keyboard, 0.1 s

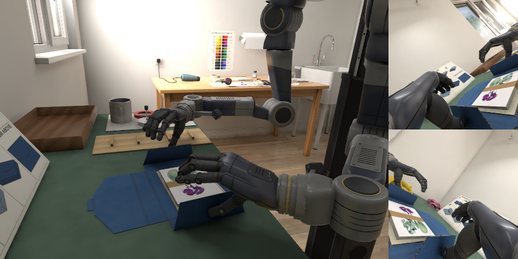R -74 254 605, -29 64 -71, -25 -76 -60, 71, tips 14 3 124, 21 89 126, 4 89 125, -13 90 122, -28 91 109. L 18 255 388, -71 64 29, 60 77 -24, 71, tips 14 -3 124, 21 -89 125, 4 -89 125, -13 -90 122, -28 -92 108. Base. Camera 317, 1 33 94, 100 -2 0

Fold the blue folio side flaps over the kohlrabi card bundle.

R> a1 f5 w2 thumb -1 1 1 L> d1 f5 s3 x1
